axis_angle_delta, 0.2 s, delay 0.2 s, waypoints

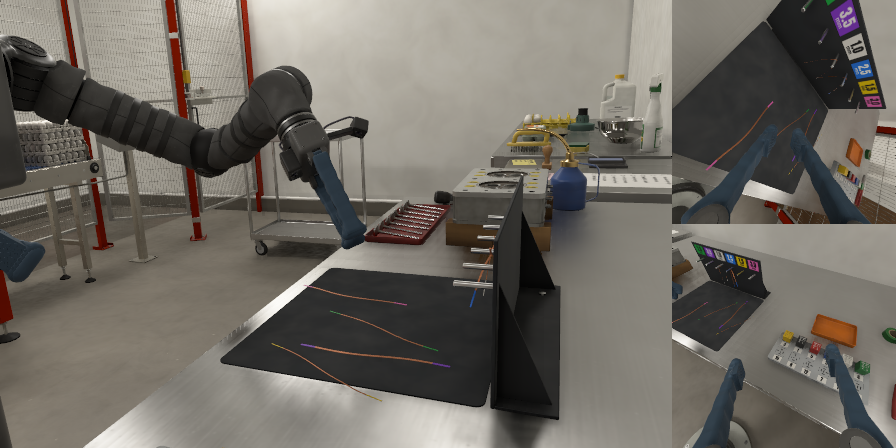R 495 -332 193, 74 18 -65, 37 -92 17, 124. L 666 96 103, 49 -43 -76, 22 -78 58, 22. Camera 805 -610 299, -22 95 -25, 98 21 -5

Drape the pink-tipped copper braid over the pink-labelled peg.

right rotation: -0.70 0.29 -0.66 0.1
left position: -2.3 1.8 -4.5; rotation: -0.54 0.55 0.64 18.8
